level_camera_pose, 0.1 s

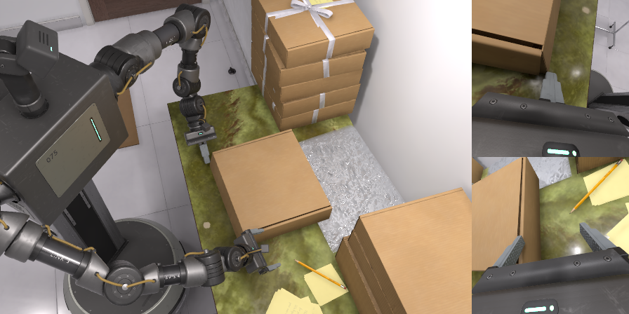R 75 1408 591, 60 67 43, 42 19 -89, 110. L -137 1463 970, 23 71 -66, -95 0 -32, 0. Camera 1491, -2 83 56, 100 2 0
R519852398560567543542519411110 L466866492523571434405500468000

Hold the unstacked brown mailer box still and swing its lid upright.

R519855397560569539541515410110 L465865492523571433405500468000
